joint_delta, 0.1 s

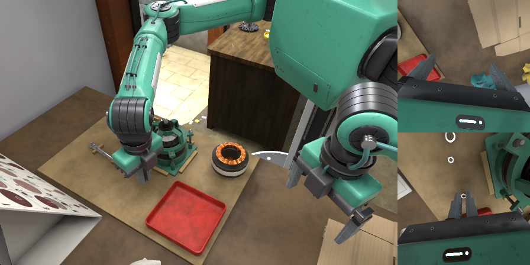R joints 89 3 -95 64 91 -85 -51, 669 63 871, -1 -1 -100, -93 -38 1, 9. L joints 98 75 -82 124 101 -102 50, 441 369 1014, 0 0 -100, 0 100 0, 110. Torso joints 566. Base. Camera 754 502 1446, -35 -63 -69, -89 46 2

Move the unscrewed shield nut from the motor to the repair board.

R483487501466486513685497 L501500500500501499500500 B500500500
